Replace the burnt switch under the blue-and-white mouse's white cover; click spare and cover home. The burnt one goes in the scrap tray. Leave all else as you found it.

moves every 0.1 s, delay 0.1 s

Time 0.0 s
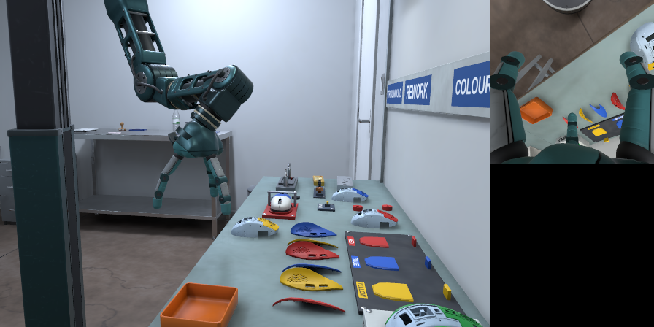C509 R475550452500600500598500522148t500416653i573542653m427542653e444490501

hold
R503500503500498500500t500506500i495497500m505497500
R508500508500496500500t500512500i490494500m510494500
R514501513500493500500t500511500i490494500m510494500
R518501518500491500500t500509500i491495500m509495500
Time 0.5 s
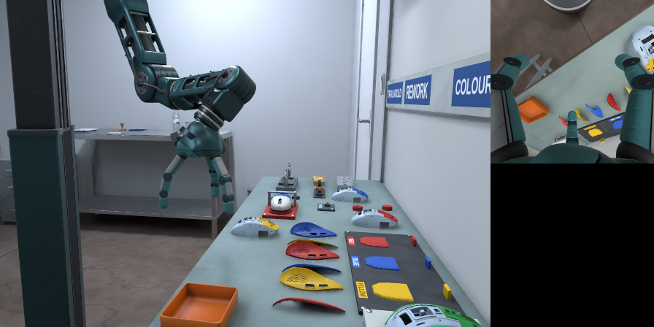C509 R477550454500600500597500526134t500425653i565538653m435538653e445490502

R520501523500489500500t500506500i491495500m509495500
R522501526500488500500t500505500i491495500m509495500
R523502529500487500500t500505500i491495500m509495500
R522502530500487499500t500507500i491495500m509495500
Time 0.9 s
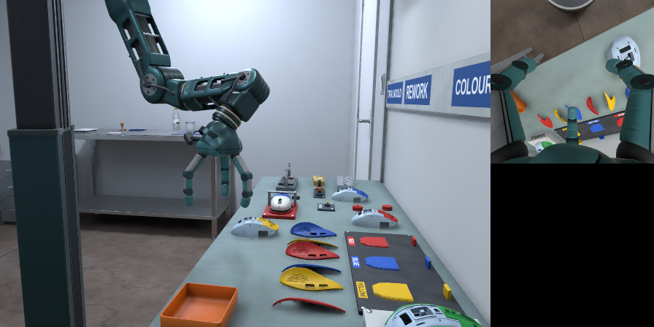C509 R487551464500600500591500542112t500433653i554531653m446531653e447490507

R520502530501486499500t500508500i490494500m509495500
R519501531501486500500t500508500i490494500m510494500
R518501532500487500500t500508500i496498500m504498500
R516501533500487500500t500508500i496498500m504498500
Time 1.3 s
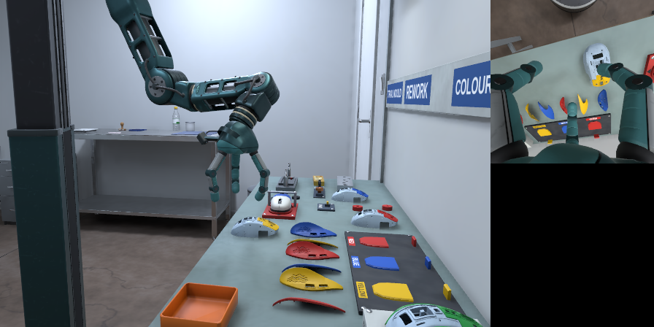C509 R495551478500600500580500560088t500443653i543525653m457525653e449491514

R515502533500486500500t500508500m503498500
R513502533501486499500t500499500i499499500m501499500
R512501534501487499500t500511498i483490496m517490496
R510501534500487500500t500503500i499499500m501499500
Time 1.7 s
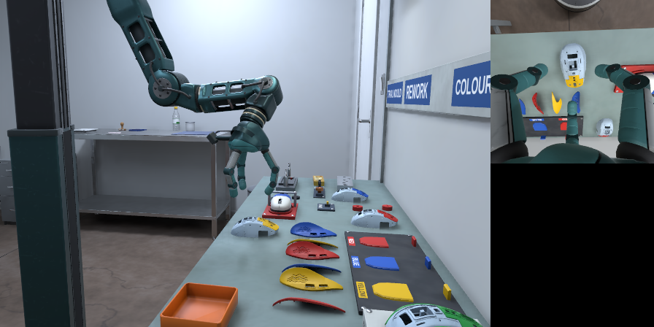C509 R501552492500600500566500575080t500449653i541523653m459524653e449492520

R509501534500486500500t500510499i491495498m509495498
R508501535501486500500t500499500i507504501m493504501
R506501535501487500500t500498500
R504501535500487500500i507504501
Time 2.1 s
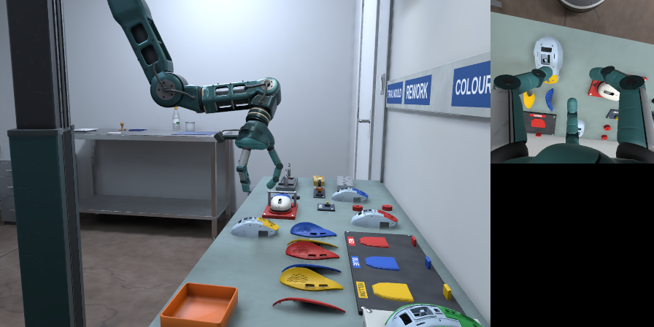C509 R506553509500600500547500588070t500455652i537521652m463521652e448493528

R503501535500487500500
R502501535500487500500
R500501532501487500500
R499501527501489500500
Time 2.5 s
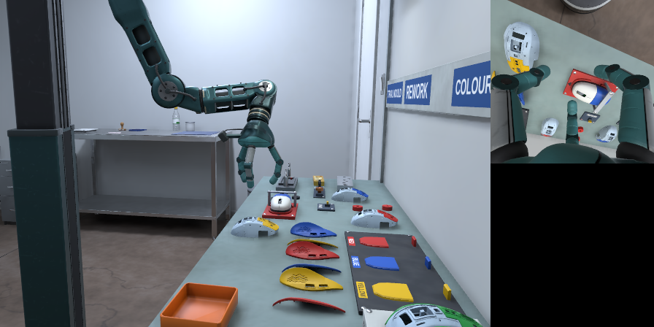C509 R506553523500600499531501595075t500454652i540523652m461523652e447494532

R499501521500491500500
R499500517500493500500
R499500511
R499500504501499500500
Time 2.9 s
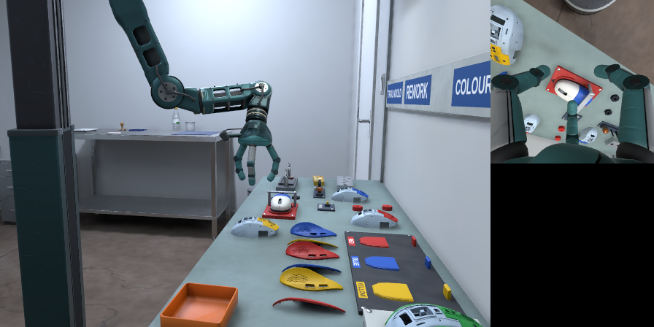C509 R506553532500600500519500598076t500454652i540523652m460523652e445494536

R500500500
hold
hold
R500500500
B505500500
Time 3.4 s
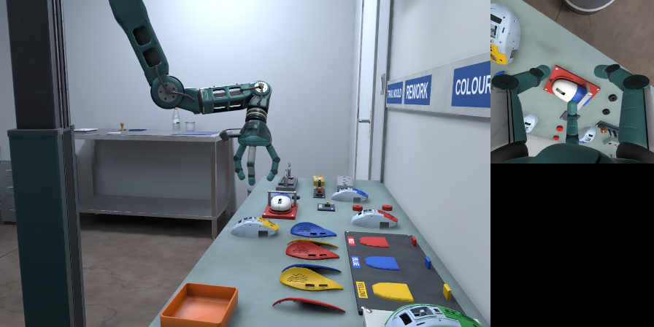C509 R506553532500600500519500598076t500454652i540523652m460523652e445494536

B519500500
B534500500
B543500500
B542500500
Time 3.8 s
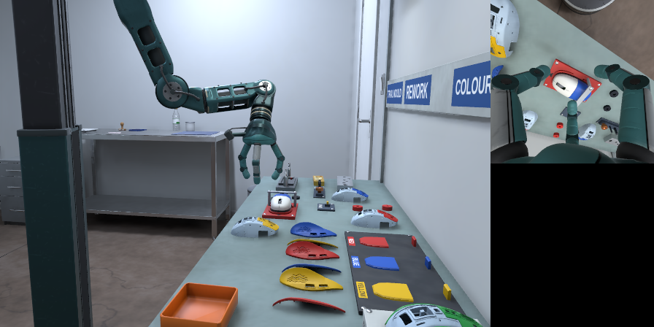C509 R511553533501600500519499598076t500454652i540523652m460523652e452494537

B531500500
hold
hold
hold
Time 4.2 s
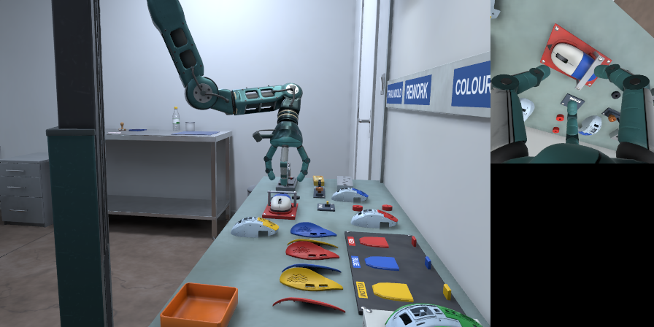C509 R528555537498600500519500598076t500454652i540523652m460523652e465494540

hold
hold
hold
hold
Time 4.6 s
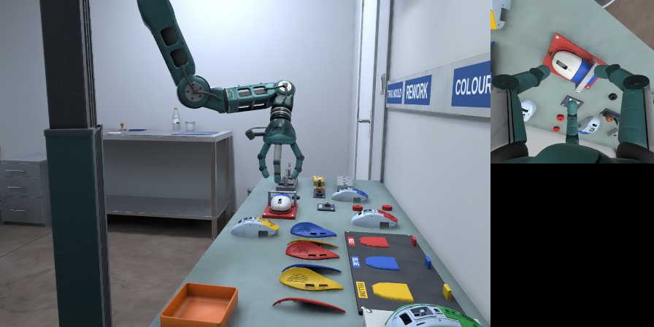C509 R525553536500600500519500598076t500454652i540523652m460523652e464494540

hold
hold
hold
R498507496
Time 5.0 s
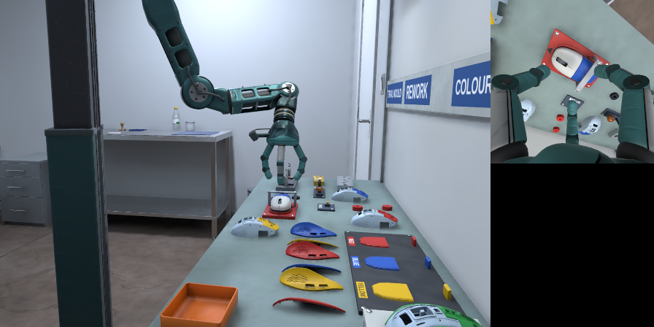C509 R525553536500600500519500598076t500454652i540523652m460523652e464494540

R499515493
R498518492
R496518493
R495519494
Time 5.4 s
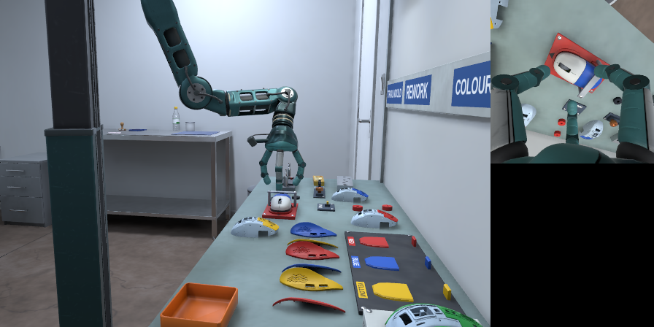C509 R525559534499600500519500598076t500454652i540523652m460523652e463495539

R496520495
R499520497
R501520499
R501516500
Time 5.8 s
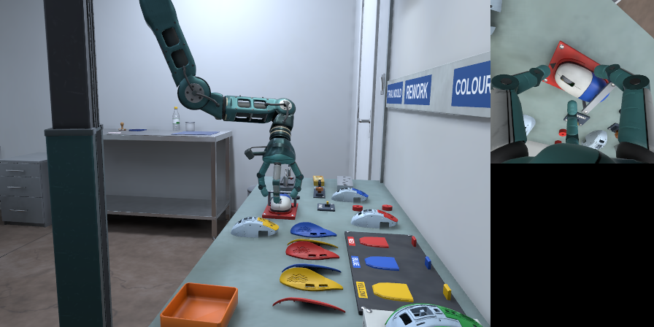C509 R523567532500600500519500598076t500454652i540523652m460523652e463495539

R500511500
hold
R499501500
hold
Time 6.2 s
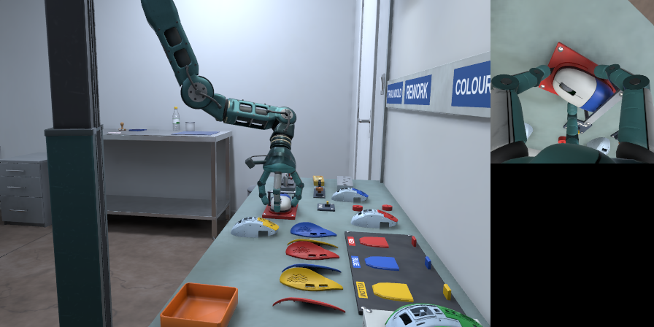C509 R523572532500600500519500598076t500454652i540523652m460523652e465494539

hold
Rt500503500i498499500
Rt500505500i496498500
Rt500505500
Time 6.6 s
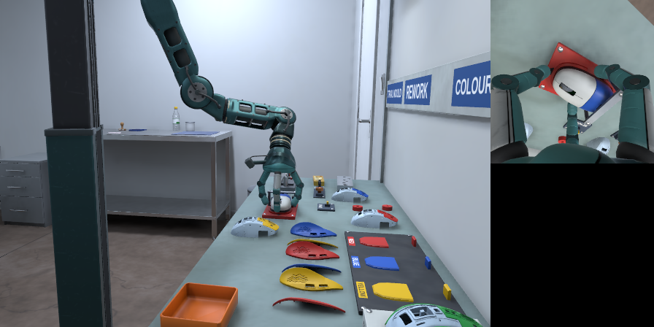C509 R523572532500600500519500598076t500454652i540523652m460523652e465494539

Rt500505500i496497500
Rt500505500i496497500
Rt500505500i496497500
Rt500505500i496497500
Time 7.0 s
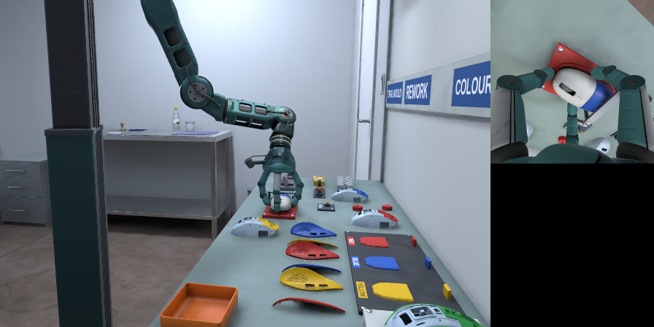C509 R523572532500600500519500598068t500461652i535520653m460523652e465494539

Rt500505500i496497500
Rt500505500i496497500
Rt500501500i499500500
Rt500510497i488493496m514492498
Rt500519492i476486489m527485492
Rt500527488i468481482m535480486
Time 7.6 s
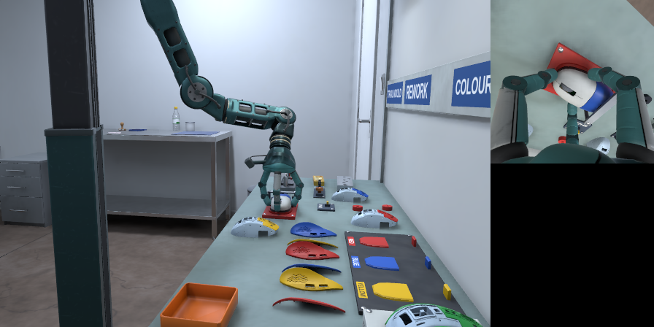C509 R523572532500600500519500598059t500466652i530517652m461523652e464494539

R500498501i469482483
R500496501t500524490
R501495502
R501493502
R501491501
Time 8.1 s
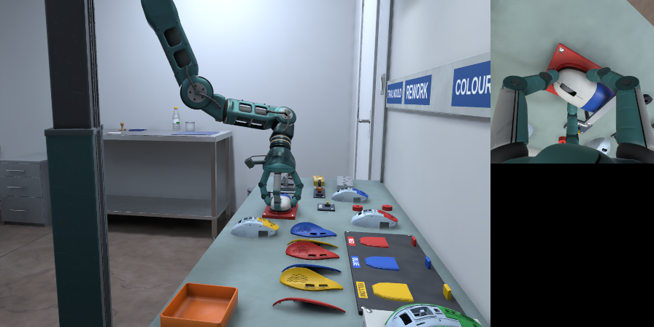C509 R523572532499600500519500598056t500468651i529517652m462522652e464495539

R500492501
R500492501
R500492501
R500491501
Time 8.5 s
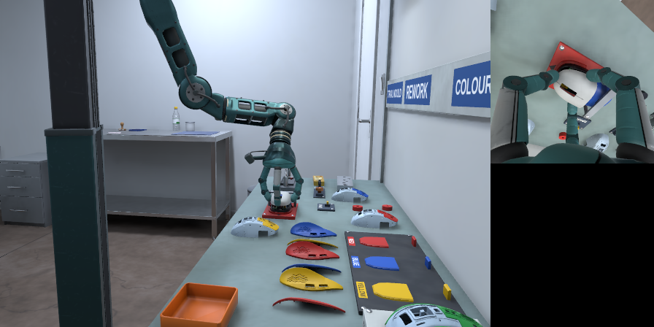C509 R523568532500600500519500598056t500468651i529517652m462522652e464495539

R500491500
R500490500
R500491500
R500495500
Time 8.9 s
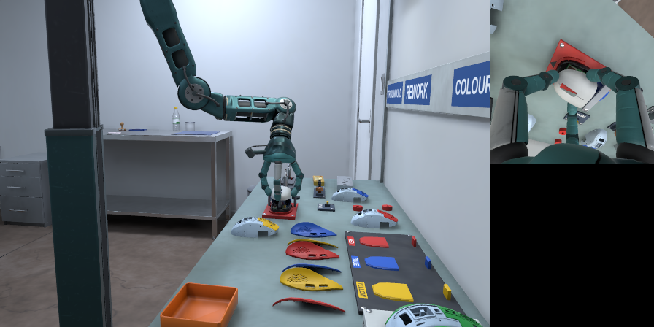C509 R523564532500600500519500598056t500468651i529517652m462522652e462495539

hold
hold
R507499497500495500500t500521491i471485486m531482488
R514498494500490500500t500518493i475487489m527485491
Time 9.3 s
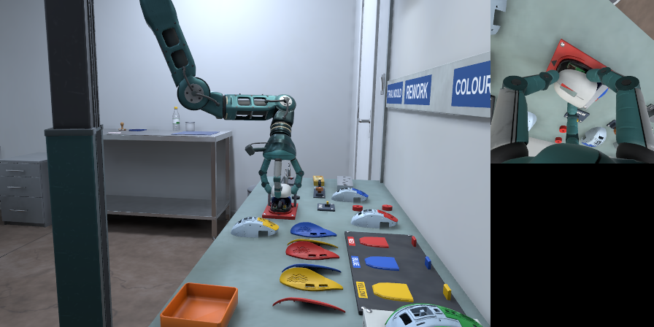C509 R523563532500600500519500598056t500468651i529517652m462522652e462495539

R518499493500486499500t500516494i477488490m524486492
R518499494500482499500t500515495i479489492m522487493
R517498494500481500500t500514496i480490493m521488494
R517498494499481500500t500513496i481491493m520489494
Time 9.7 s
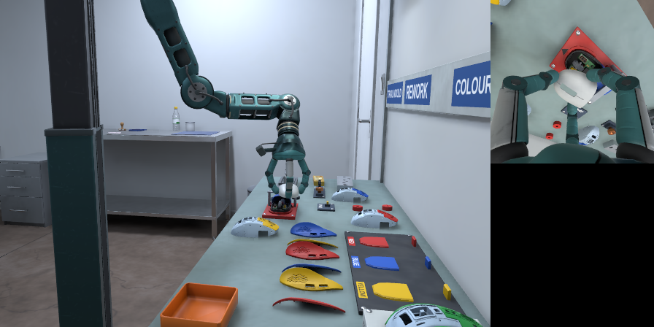C509 R531562529500600500495500600057t500468651i529517652m461522652e466494538

R517499494499480499500t500512496i482491493m519489495
R517499493500480499500i482492494
R517499493500481500500i483492494m519490495
R517499494500481500500i483492494
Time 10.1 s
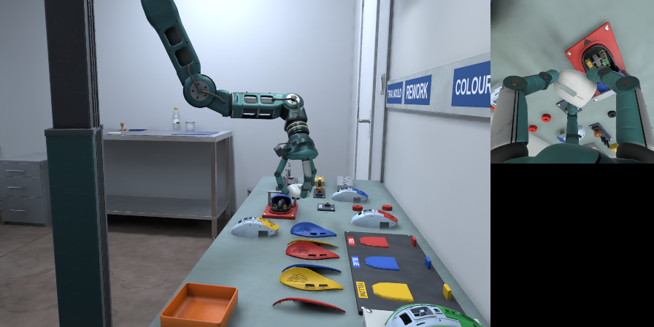C509 R537562527500600500469500595057t500468652i529517652m461522652e467493537

R517499494500481499500t500511496i483492494m518490495
R516500493500481499500i483492494
R515503494500480500500i483493494
R514507495500481500500i483493494
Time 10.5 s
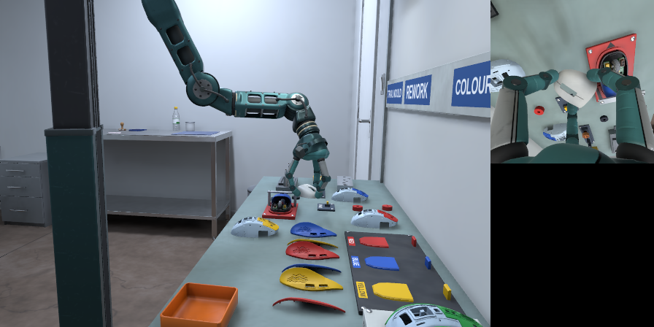C509 R545562524500600500443500582057t500468652i529517652m461522652e470492536

R511512497500485499500i483493494
R507516498500489499500i483493494
R503517499500493499500i483493494m518490495
R500518500t500511497i483493494
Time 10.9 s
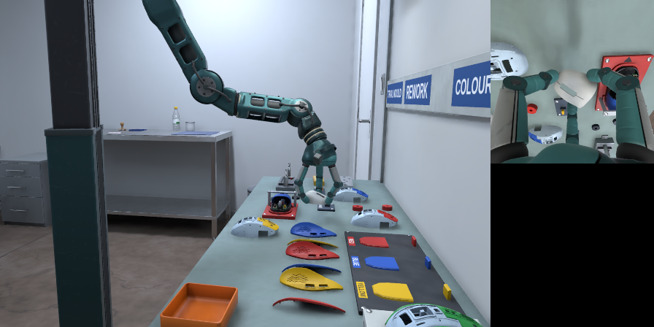C509 R550568522500600500425500566057t500468652i529517652m461522652e474490534

R499518500i483493494m518490495
R500517500i483493495
R501513500i483493494m518490495
R500508500i483493494m518490495
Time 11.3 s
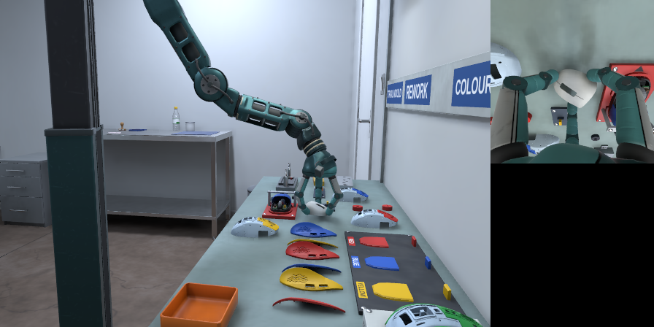C509 R550574522500600500424501565057t500468652i529517652m461522652e476489534

Ri483493494m518490495
Ri483493494m518490495
Ri483493494m518490495
Ri483493494m518490495
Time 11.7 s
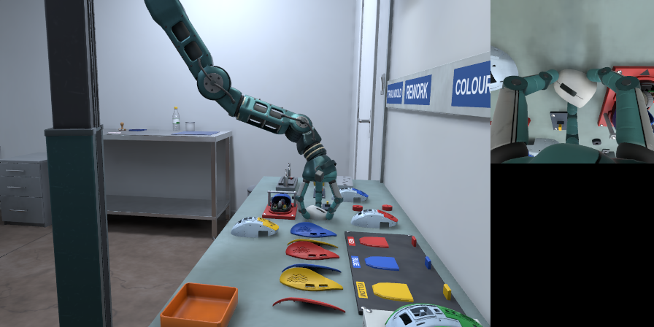C509 R550577522501600500424501565057t500468652i530517652m461522652e478488534

Rt500508498i487495496m514493497
Rt500503499i496498499m505497499
Rt500499500i501500500m499500500
Rt500499500
Rt500498500i501501500m499501500
Rt500498500i502501500m498501500
Rt500493500i506504500m495503500
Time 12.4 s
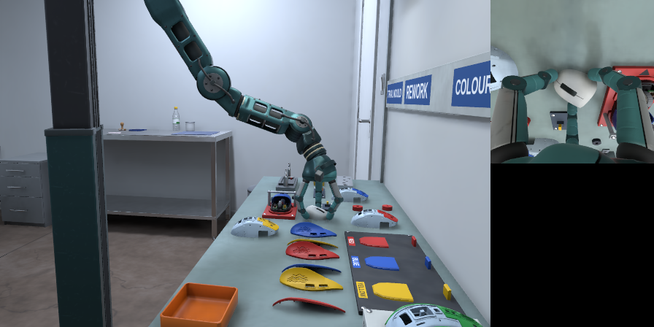C509 R550576522501600500424501565062t500465652i532518652m459524652e478488534

Rt500489500i509505500m494504500
Ri507504500m496502500
Rm499500500
Rm502499500
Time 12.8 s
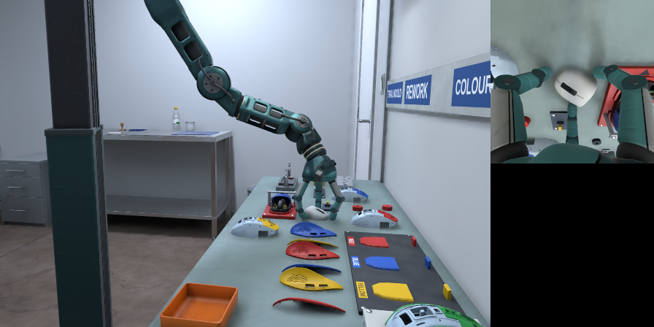C509 R550576522501600500424501565078t500456652i539522652m454527652e478488534

Rm503498500
Rm504498500
Rm504497500
hold
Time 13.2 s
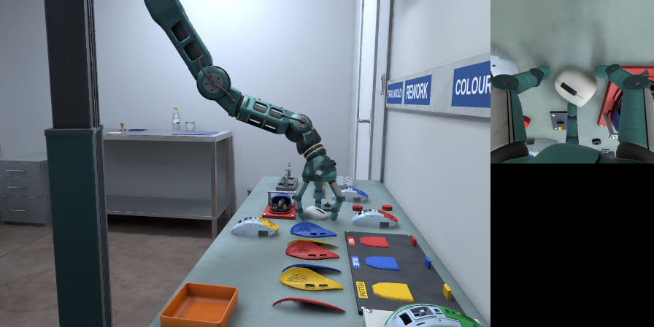C509 R550576522501600500424501565078t500454652i540523652m457525652e478488534

R500499500
R500494500
R500488500
R500485500
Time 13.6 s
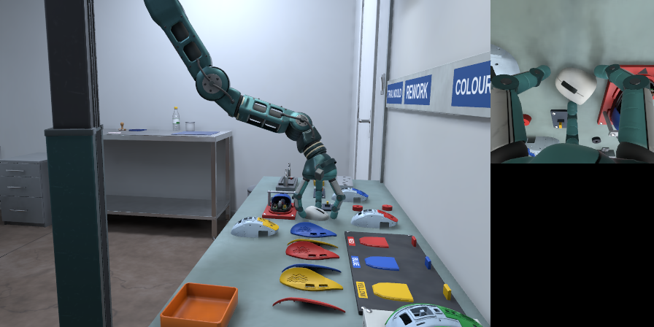C509 R550575522501600500424501565076t500454652i540523652m459523652e477489534

R499485500t500502500i498499500m502499500
R499485500t500508500i493496500m507496500
R500485500500501501500t500512500i490494500m510494500
R499485500500503501500t500512500i490494500m510494500
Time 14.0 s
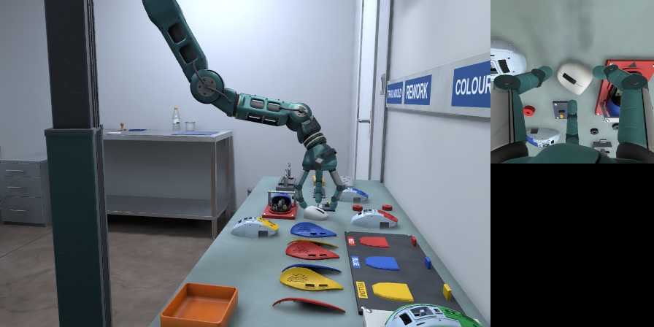C509 R550568522501600500424501565067t500459652i536521652m463521652e473491534

R499485501500505500500t500512500i490494500m510494500
R496486502500507500500t500511500i490494500m510494500
R493487503500508500500t500511500i490494500m510494500
R489491504500509500500t500512500i489494500m510494500
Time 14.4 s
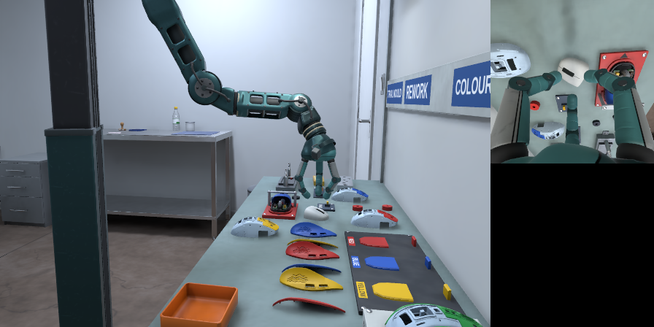C509 R549562523500600500430501571038t500474652i524514653m475514653e471491534

R487495504500509500500t500510500i490494500m511494500
R487498505500508500500t500505500i495497500m505497500
R486500505500508501500t500502500i496498500m505497500
R486501505500508501500t500503499i495497498m504498498
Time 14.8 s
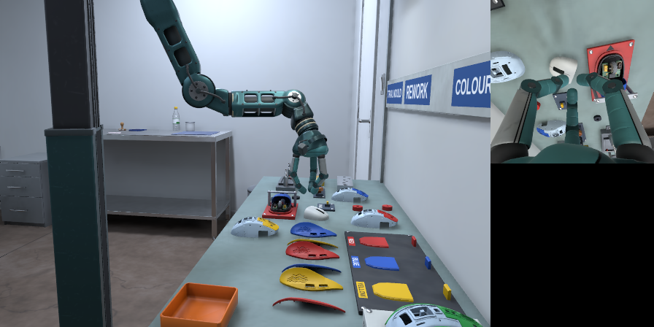C509 R543560525501600500440501580016t500485652i514508653m485509653e467493535

R486501505500508500500t500501500i498499500m502499500
R486501506500508500500
R486501505500509500500
R486501505500509500500
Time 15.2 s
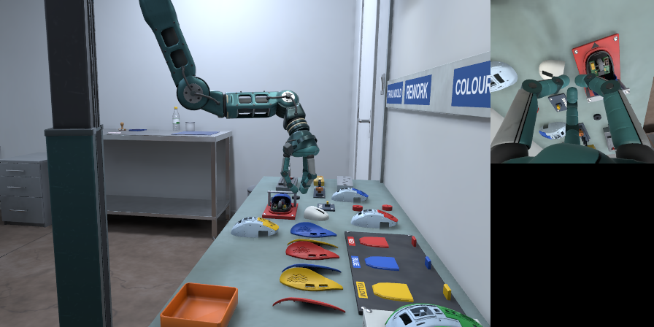C509 R537560527501600500450501587012t500486652i512507653m487507653e463495536

R486501505500508501500
R485501505500508501500
R486501505500508500500
R486501505500508500500
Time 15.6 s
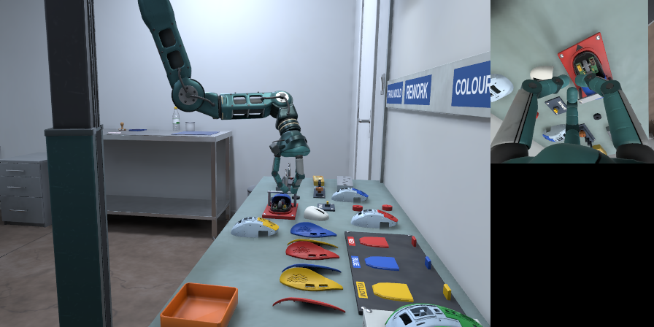C509 R531560529500600500462501592012t500486652i512507653m487507653e459496537

R486501505501508500500
R486501506501508501500
R486501506500508501500
R488501504500507500500
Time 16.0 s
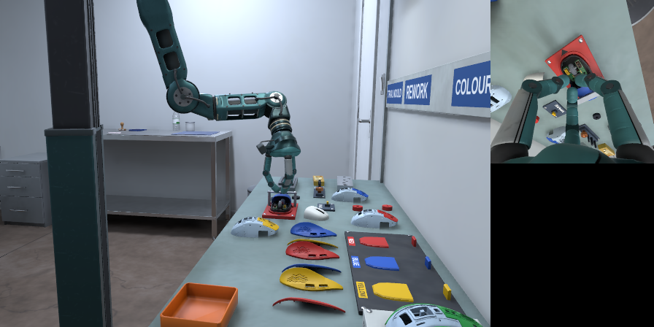C509 R525561531500600500473500596012t500486652i512507653m487507653e455497537

R491501503500505500500
R495501502500503500500
hold
hold
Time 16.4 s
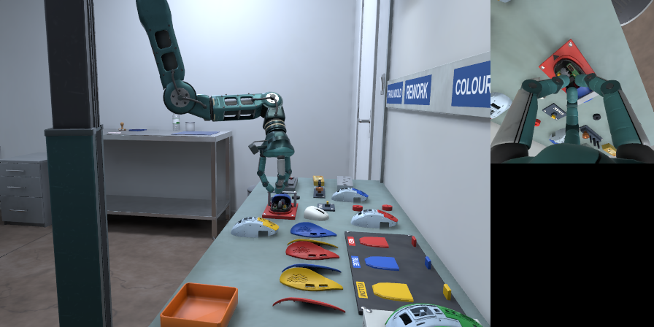C509 R521561533500600500480500598012t500486652i512507653m487507653e453498538

hold
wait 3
R496504499
R493508499
R492510498
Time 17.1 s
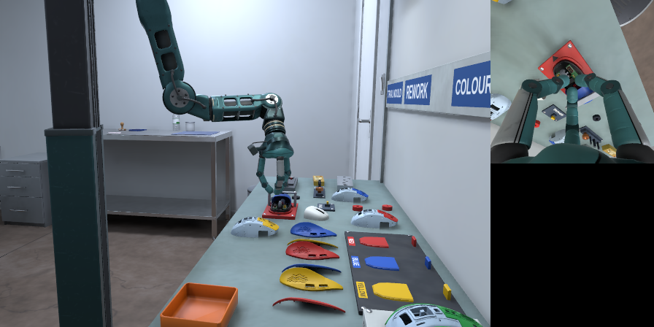C509 R520563532500600500480500598012t500486652i512507653m487507653e452498537

R494511499
R496512499
R499512500
R500510500
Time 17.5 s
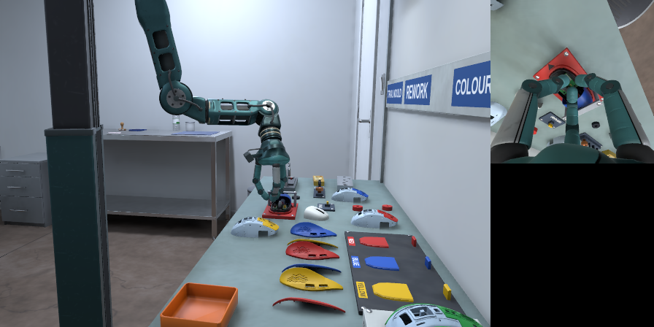C509 R518568532500600500480500598012t500486652i512507653m487507653e450498537

R500507500
hold
hold
Rt500502500i497498500m503498500
R500500500t500505500i495497500m505497500
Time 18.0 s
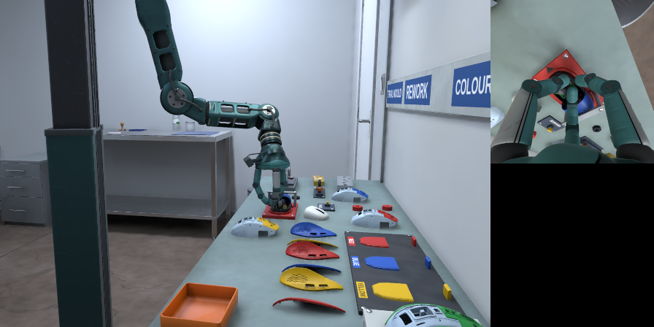C509 R518570532500600500480500598012t500486652i512507653m488507653e451498537

hold
Rt500505500i495497499m505497499
Rt500501500i498499499m502499499
Rt500515491i481489487m520489486
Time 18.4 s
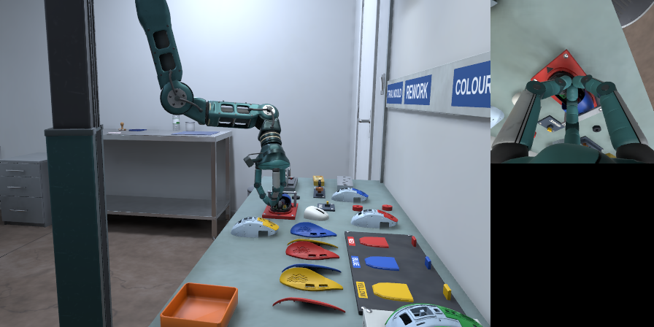C509 R518570532500600500480500598003t500490653i507504653m491505653e451498537

Rt500528479i467481468m535480467
Rt500537468i461477452m543475449
Ri464479456
Ri466480458
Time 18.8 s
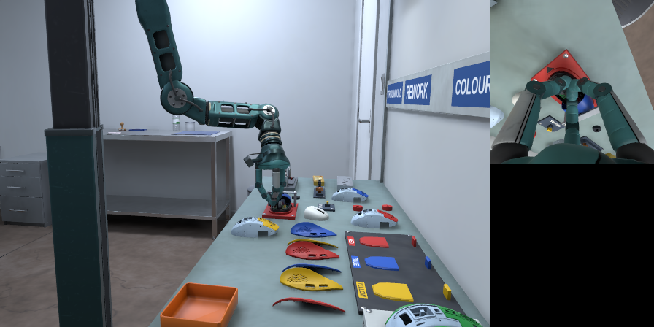C509 R518570532500600500480500598000t500490652i500500648m491505653e451498537

R500499500
R500497500
R500496500
R499496500
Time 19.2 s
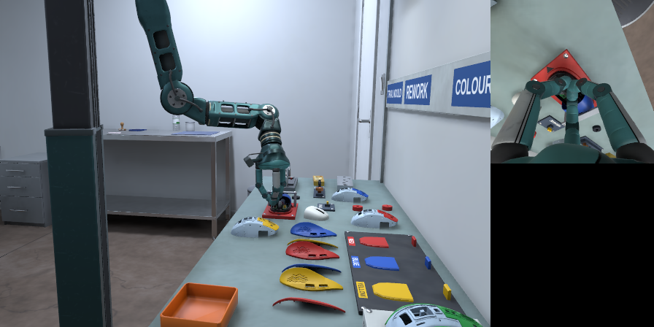C509 R518569532500600500480500598000t500490652i500500648m491505653e451498537

R500496500
R500495500
R500495500
R500494500
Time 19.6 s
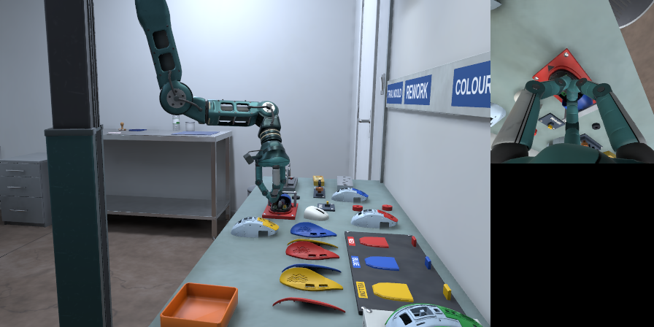C509 R518567532500600500480500598000t500490652i500500648m491505653e450498537

R500493500
R500491500
R500490500
R500491500
